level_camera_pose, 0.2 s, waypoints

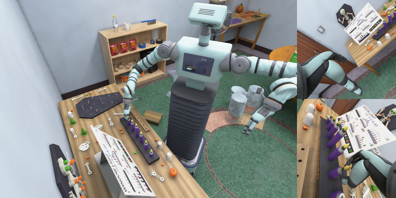R -159 864 802, -2 100 -1, -23 -2 -97, 4, tips 15 26 90, 16 47 92, 5 37 54. L 451 586 481, 0 100 0, 80 0 60, 81, tips 13 10 103, 18 -89 104, 3 -90 105. Base. Camera 957, -1 65 76, 100 2 0
R460716450498600499477498403004t500500500i500500500m500500500 L613646370500600500580500560081t500500500i500500500m500500500 B500500500

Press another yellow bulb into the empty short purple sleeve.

R460716450498600499477498403000t501504498i500497498
